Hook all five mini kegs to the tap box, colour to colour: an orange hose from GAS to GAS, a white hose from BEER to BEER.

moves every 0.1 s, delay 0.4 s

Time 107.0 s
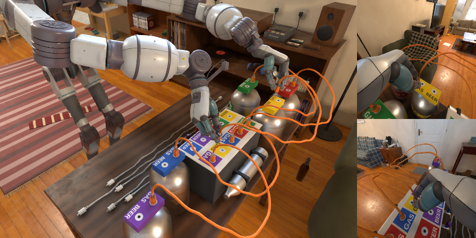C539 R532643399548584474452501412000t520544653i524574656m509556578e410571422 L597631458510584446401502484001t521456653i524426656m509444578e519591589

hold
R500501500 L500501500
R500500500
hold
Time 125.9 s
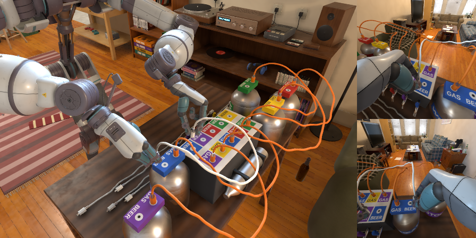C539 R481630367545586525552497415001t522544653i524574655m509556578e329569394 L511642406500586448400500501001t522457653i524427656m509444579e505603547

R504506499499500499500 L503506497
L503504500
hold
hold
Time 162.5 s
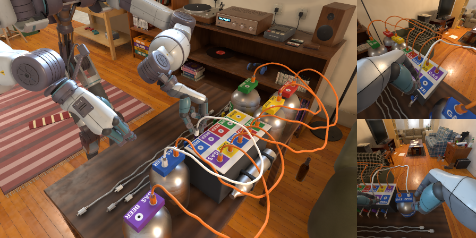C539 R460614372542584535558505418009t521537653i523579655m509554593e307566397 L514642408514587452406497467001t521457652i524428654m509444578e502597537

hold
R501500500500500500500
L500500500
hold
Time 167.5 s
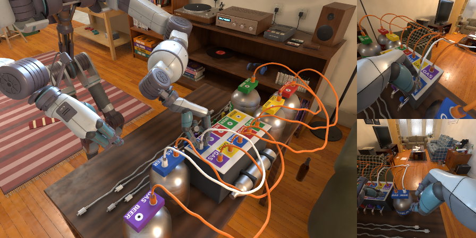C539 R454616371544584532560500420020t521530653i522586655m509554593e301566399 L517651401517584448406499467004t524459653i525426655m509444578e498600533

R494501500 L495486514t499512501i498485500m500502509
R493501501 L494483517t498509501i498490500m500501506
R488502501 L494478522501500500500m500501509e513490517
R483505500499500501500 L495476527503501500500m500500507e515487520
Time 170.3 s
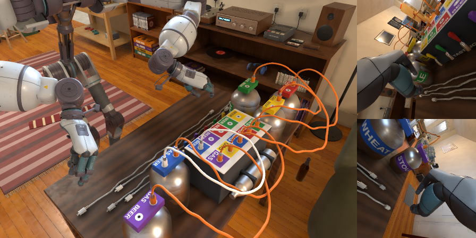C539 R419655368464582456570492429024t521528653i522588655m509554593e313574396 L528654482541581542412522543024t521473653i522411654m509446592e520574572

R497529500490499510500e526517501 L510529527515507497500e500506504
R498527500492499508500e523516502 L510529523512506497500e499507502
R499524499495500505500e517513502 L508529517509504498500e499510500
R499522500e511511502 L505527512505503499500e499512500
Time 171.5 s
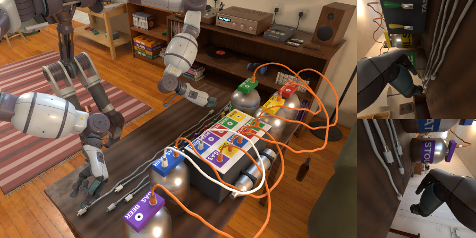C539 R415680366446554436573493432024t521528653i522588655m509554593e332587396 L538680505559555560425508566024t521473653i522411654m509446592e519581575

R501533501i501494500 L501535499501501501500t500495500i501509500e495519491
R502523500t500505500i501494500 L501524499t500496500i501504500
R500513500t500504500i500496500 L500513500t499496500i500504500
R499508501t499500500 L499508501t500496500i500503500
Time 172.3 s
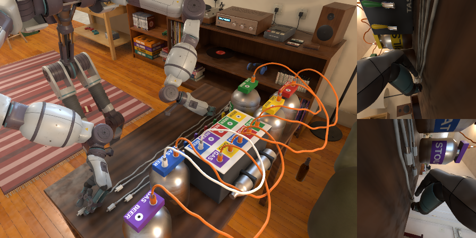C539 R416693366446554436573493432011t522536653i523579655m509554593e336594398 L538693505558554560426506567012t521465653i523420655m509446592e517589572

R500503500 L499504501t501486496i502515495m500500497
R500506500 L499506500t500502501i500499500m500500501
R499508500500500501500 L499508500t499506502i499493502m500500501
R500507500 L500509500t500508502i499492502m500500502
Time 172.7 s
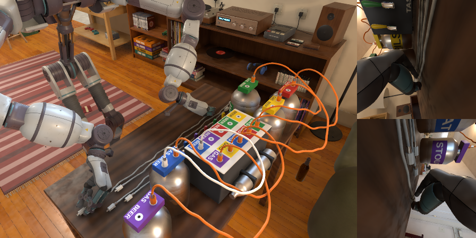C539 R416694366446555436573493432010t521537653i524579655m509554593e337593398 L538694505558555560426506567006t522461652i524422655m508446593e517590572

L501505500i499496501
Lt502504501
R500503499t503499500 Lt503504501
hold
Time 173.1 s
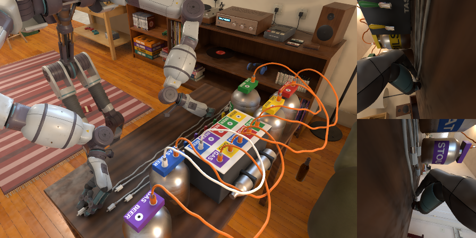C539 R416696367446554436573493432009t519538653i523579655m509554593e338595399 L538696505558554560426506567006t520461653i523422655m508446593e516591571

Rt503502500i500499500 Lt503500501i500500501
Rt502504500i500496500 Lt502496500i500504500
Li500505500
Rt503505500i501495500 Lt502495500i501507500
Ri501494500 Lt502495500i501507499
Rt502504500i501493499 Li501509499
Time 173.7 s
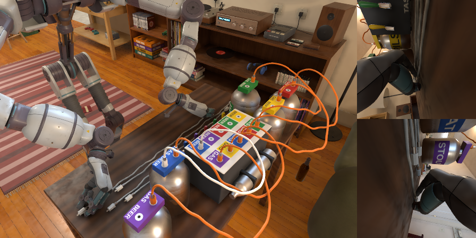C539 R416696367446554436573493432009t519538653i523579655m509554593e338595399 L538696505559554560426507567007t519462653i523422655m509446593e516591571

Rt502504500i501492499 Lt502496499i501509498
Rt502504500i501491499 Lt503488496i503517494m500500497
Rt502504499i501492498 Lt504480493i505525491m500501496
Rt503512496i503484495m500500497 Lt504479492i505527489
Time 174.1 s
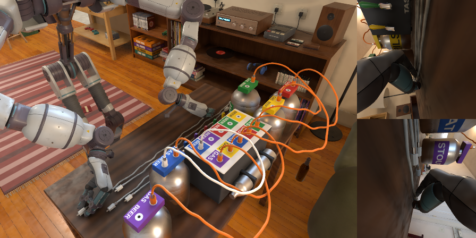C539 R416696367446554436573493432004t520542653i523577656m509554593e338595399 L538696505559554560426507567003t520458653i523424656m509446593e516591571

Rt503521492i504476490m500499496 Lt503479493m500500496
Rt504522492i505474490m500499496 Lt503480493i504527489m500500496
Ri505473489m500500496 Lm500500496
Ri505473490m500500496 Lm500500496
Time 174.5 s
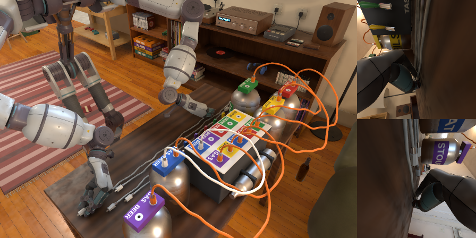C539 R416696367446554435573493432002t520543653i523575656m509554593e338595399 L538695505559554560426507567000t520455652i524426656m509446590e516591571

Rm500500496 L500504502
R499502500m500500496 L500502502m500500496
R499499500 L500499502
R499496501m500500496 L500495501m500499497
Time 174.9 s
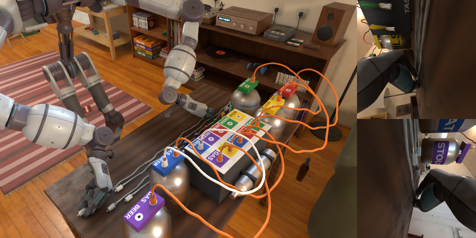C539 R416696366446554435573492432000t520546652i524575656m509554587e338595399 L538696505559554560426508567000t520455652i524426656m509446584e516591571

R500491500 L500490500e503491501
R500484500t504518494i502477491m500501497 L501483500t504485495i503520493m500499498e503487502
R500481500t503512496i500484494m500501498 L500481500t503491498i502513496m500499498e503487503
R500486500t503509498i500487496m500502498 L500487500
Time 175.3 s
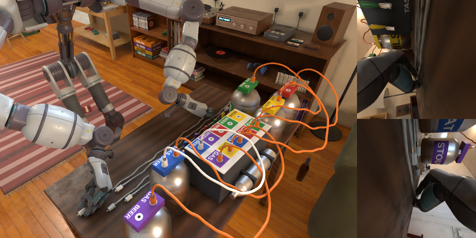C539 R416695366446554436573493432000t520545652i526574656m509554583e337594398 L538695505559554560426507567000t520456652i524427655m509446581e517591572

Ri500487496
L500501501
Ri501488496
hold
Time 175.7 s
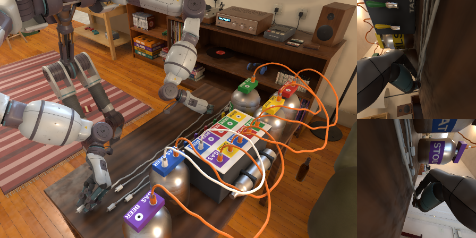C539 R416688366446554436573493432000t520544653i525574656m509555579e335591398 L538689505559555560426506567001t520458653i524427655m509444578e518586573

hold
R499501500
L500502500
hold
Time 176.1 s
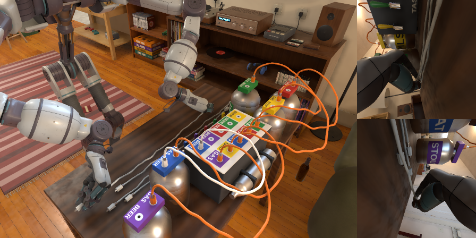C539 R416688366446554436573493432002t521543653i524573655m509556578e335591398 L538688505558555560426506567002t520458653i525428655m509444578e518586573

hold
hold
L500500501
hold
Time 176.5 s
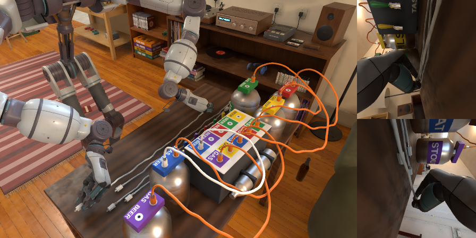C539 R416688366446554436573493432002t521543653i524573655m509556578e335591398 L538689505558555560426506567002t520458653i525428655m509444578e518586573

R500497502t502516495i502485495 L500496500t503485495i502514495m500500501
R503488507e500493498 L499487499t503484495i502515495
R506477511501500499500e501490498 L498476499500500501500
R509470516502502497500i503484495e500487497 L498467499499499502500
R512464519503504496500e500487497 L499460500497499504500
R515461524506505494500t503517494i503483494e500486497 L498455501496498506500t503483495i502517495
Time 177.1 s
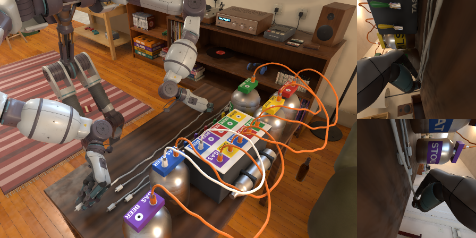C539 R416687368446554436573494432002t521543653i524573655m509556578e335590397 L538687505558555560426506567001t520458653i525428655m509444579e518585574

R518455525508507491500t503521493i503480493e501485498 L500449503494498508500
R519453526509508489500t504524492i504476491e502486498 L501447504493498510500t504480493i504520493
R521453526510509488500t504527490i504473489e504487498 L502446505492498511500t504476491i504524490
R522454526511510488500t504529488i504470487e506488498 L503446505492497511500t505473490i505527489
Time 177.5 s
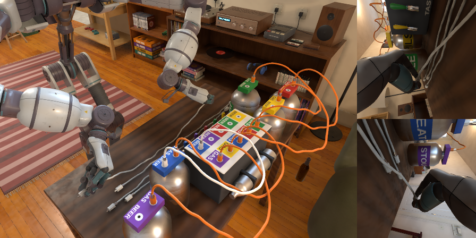C539 R421673375447561441570492429001t521543653i525573656m509556578e334585396 L537671505555560559425505566001t520458653i524427655m509444579e521575580

R523453524511510487500t505532486i505467485e508488499 L505446504492497511500t505470488i505529487
R523456522511510487500e508490499 L506449503492497512500t506467486i506532485
R523459521511510487500e509491499 L507450502492497512500
R523460520511510487500t507531487e510492500 L508451501491497512500t506468487
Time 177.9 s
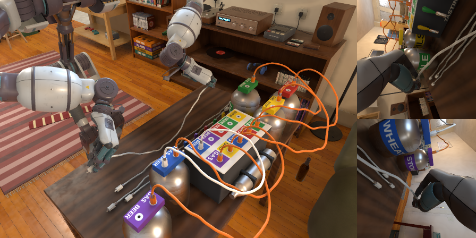C539 R430654386452576456560491420000t520544653i524573655m509556578e335579395 L537649506543573553423500563001t520457653i524428655m509444579e522563596

R523461518512510487500t507526490i504471488e510493500 L509453500491498512500
R525462517512510487500t506519493i503478491m500500499e511493500 L510454497491498512500t507470488i505531486
R526465517511510487500t505514496i501484495e512495500 L511456495491498512500t507472489i504528488m500500499
R528465516511510486500i500484494e514495501 L513456492491497511500t507476491i504525490
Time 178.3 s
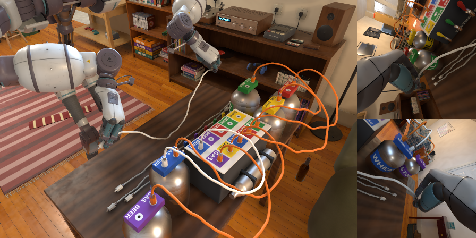C539 R440637396464590475546494412000t519545652i525573656m509556578e339575395 L539629507528585545421494561000t519456653i525428656m509444579e521554609

R528468515511511486500m500500501e516496502 L514459490492497512500t506482494i503518493
R529469515511510487500 L515460486492498512500t505485496i502515495
R532470515511510487500t504516495 L516460482491498512500
R534473515512510487500t504519494i503482494 L518465479491497511500
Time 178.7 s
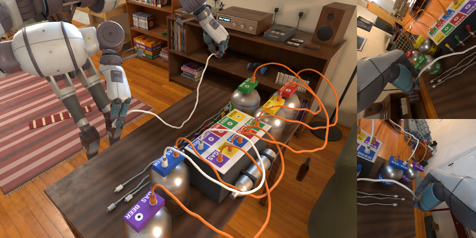C539 R451622404480598494532501405001t520544653i524574656m509556577e344573395 L542611504512593534420488559000t519457653i525428656m509444578e519548616

R537474515511510486500t504522492i504478492 L520467476491497511500e502493483
R539476514511509486500t504526490i504475490 L522469472491498511500e502491479
R542479515511509486500t505528489i505472489e525502506 L524472468491498511500e503494473
R545483516511510486500t505531487i506469486e528503507 L526477464491497511500t503483494i502517494m500500501e503498466
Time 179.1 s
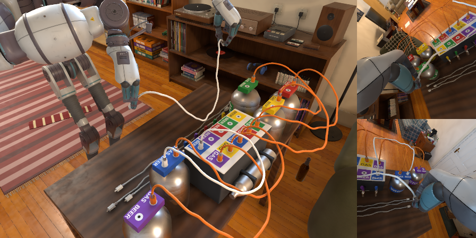C539 R467608412502599514517513402001t521544653i524573655m509556578e352572396 L549593495492597522421481558001t521457653i524427656m509444578e519545614

R549486517510510486500t505532486i506467485e531505509 L528482461491497511500i503518494e503500461
R551494517510509487500e533511511 L530491459491498511500t503482494i503519493e502504456
R552497517509508488500t506531487e534512513 L532497458492498509500t504478492i504522491e500506453
R552503518508507489500e534512515 L533505459493498508500t504475491i505525490e499508450
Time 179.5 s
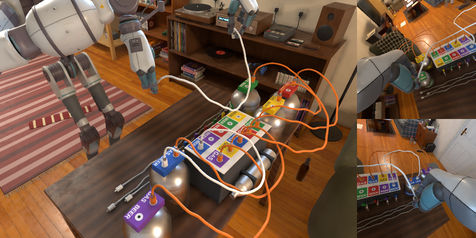C539 R484600417522594525509524403000t521544653i524573655m509556578e363573398 L557582483477597511422475558001t521457653i524427656m509444578e520542602

R551508519507506491500e536512517 L533513461494498506500t504472489i505528488e497510448
R551513520504504494500e538510520 L534520465496499503500t505469487i504531486e494512447
R550519521501502496500e540509522 L533528470497499500500t506469487i502533485e492514449
R548525522497501498500e539508524 L532535476497499499500e492518458
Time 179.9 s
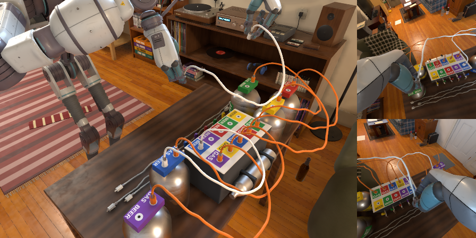C539 R506598425540585534502536407000t520545652i526574656m509556578e377577403 L569580465462593500425469559001t521457653i526427656m509444579e520544582

R544531522493500498500e536508524 L531542484494500498500e495523473
R541535521488500497500e533509524 L528546491489500497500
R536538520485500497500e529510524 L526547499486499496500
R530542519483500497500e525513523 L522548505484499496500
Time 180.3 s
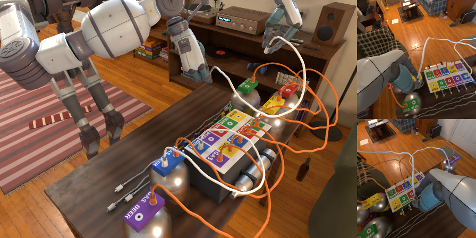C539 R527605433546582535501539408000t520545652i526574656m509556578e394581412 L582590452458591495426469560000t519456652i524427656m509444579e516550560

R524543516484500497500e520515520 L517545508484500496500
R517542511486500497500e515516517 L512542508486500496500
R512538506489500497500e510515514 L508537506489499497500
R508531503492500498500t507530488i504468486e507513511 L504530504492499498500t509470488i506531486
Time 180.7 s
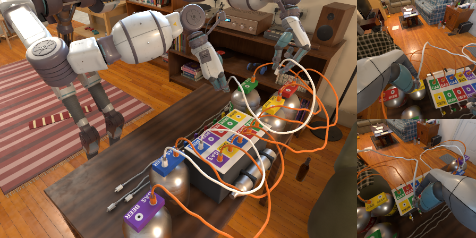C539 R543620440548586520502521402000t520545652i526574656m509556578e407585422 L592609449461590479425482564000t519456652i524427656m509444579e517563561

R504526502494500499500e505511508 L502524503495500499500t508477491i504525490m500500499
R502521502t506525491i503473489e503510505 L501519502t504483495i504521493m500499498
R502512502498500499500t506518494i502479493m500500499e501505503 L501512501498500500500t503486496i503518494m500500499
Rt505514496i502484495
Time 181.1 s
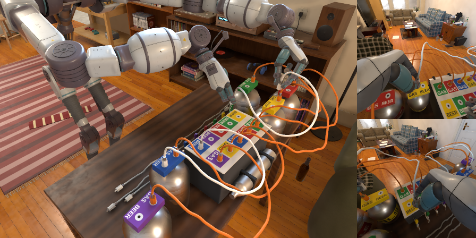C539 R549637443550586505502505400000t521545653i525574656m509556578e412590428 L597625451465586464424496565000t519456653i524427656m509444579e519576571

R500501500 Li503518494
hold
hold
hold
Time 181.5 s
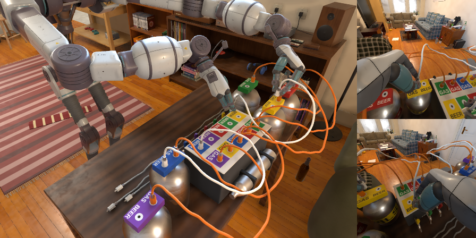C539 R550642443551586503502502400001t523544653i524574656m509556578e413593430 L597629451465586462424498565001t520457653i524428656m509444578e519580572

hold
R501499499
Rt501515495m500500501 L501500499
hold
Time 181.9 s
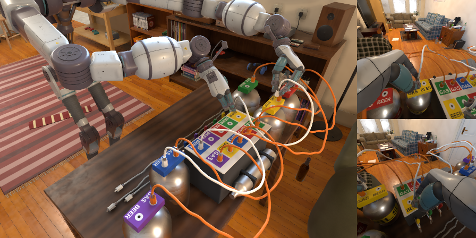C539 R550642443551586503502502400001t523544653i524574656m509556577e413593430 L597629451465586462424498565001t520458653i525428656m509444578e519580572

hold
hold
hold
hold
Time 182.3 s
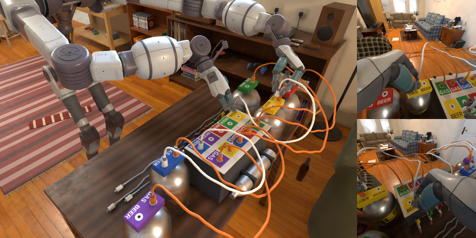C539 R550642443551586503502502400001t522544653i524574656m509556578e413593430 L597629451465586462424498565001t520458653i525428656m509444578e519580571

hold
R508502503496500500500 L493503495498500500500
R515504506492501500500t501518494i503480493 L487506489496500500500t503481494i502521492m500500501
R517506507492501500500t501521493i504477492 L487508488496500500500t503480494
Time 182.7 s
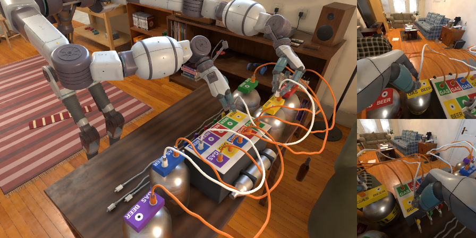C539 R550642443551586503502502400001t522544653i524574656m509556578e413593430 L597629451465586462424498565001t520458653i525428656m509444578e519580571

R513507504494500499500t502525490i505473489 L492508491497500500500t504476492i504526490
R508507499496500499500t502519493i504479492 L496508493i504525490
R502507497 L498507494i504526490
R500503497 L500504497t505471489i506530487
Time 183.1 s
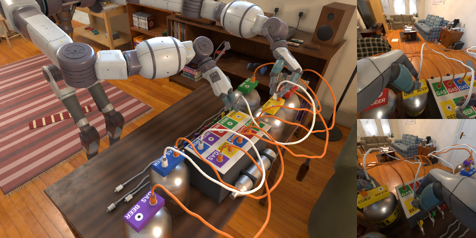C539 R555643444551586496502495400000t521544653i524574656m509556578e418593435 L593631447465584459424500565001t520458653i524428656m509444578e519582573

Rt503519494 Lt506468487i507533485
Lt506464485i507537482
Lt507460482i508540479
Lt508459481i509542478
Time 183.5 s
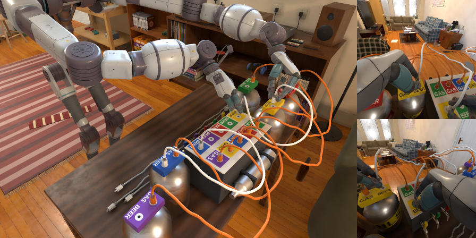C539 R556645443551585493502491400000t521544653i525574656m509556578e420594437 L593633445465584458424501565001t519457653i524429656m509444578e518584572

Lt508459481i508542477
Lt509459481
hold
hold
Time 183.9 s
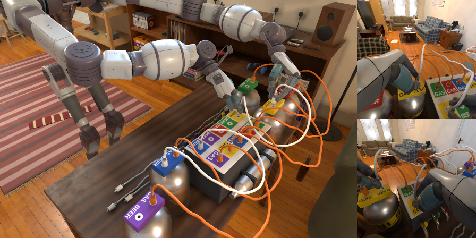C539 R557645444552585493502491400000t520544653i525573656m509556578e420594437 L593633446465584458424501565000t517457653i525429656m509444578e518584572

hold
hold
R501503499 L500503498
R501504498 L500505497
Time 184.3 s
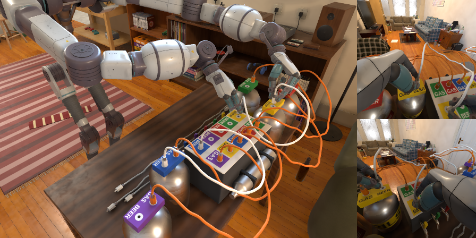C539 R557645444552585493502491400000t520544653i525573656m509556578e420594437 L593633446465584458424501565000t515456652i525429656m509444578e518584572

R501505498 L500507497
R501505497 L501506497
R501506498 L501507498
R501506499 L500508498
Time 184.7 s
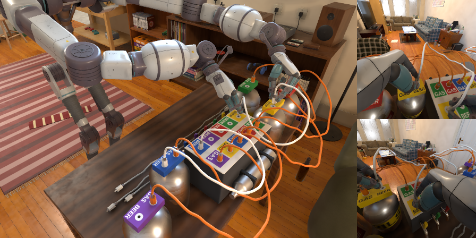C539 R557646443551585493502491400000t520544653i525573656m509556578e420594437 L593634445465584458424501565000t515456652i525429655m509444578e518584571

R502507499501500501500t504523492i503476491 L501510499500500501500
R502509499t505527489i504472488e502499501 L501512499
Rt506531487i505469486 L501513498
R502508498t506535485i506465484
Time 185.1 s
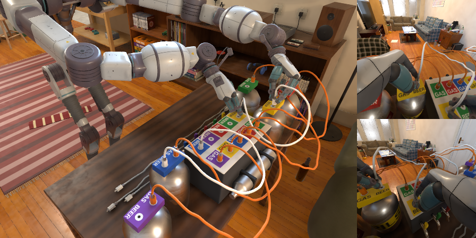C539 R557647443552585493502491400000t521544653i525573655m509556578e420595437 L593634445465584458424501565000t515456652i525429655m509444578e518585570

Rt506538483i507461481
Rt507540481i508460479
hold
L501511499
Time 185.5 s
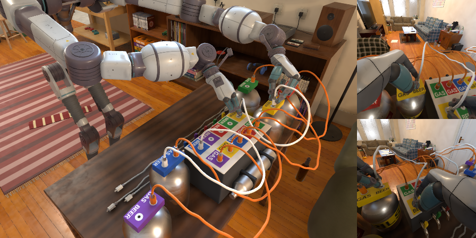C539 R557648443552585494502492400000t521545653i524573655m509556578e420595437 L593635445465583457424501565000t515456652i525429655m509444578e517585569

R502503498 L501507499
R501499499 L501501500500500500500
R499492499500500500500 L501493501
R495485500 L503486503499500501500
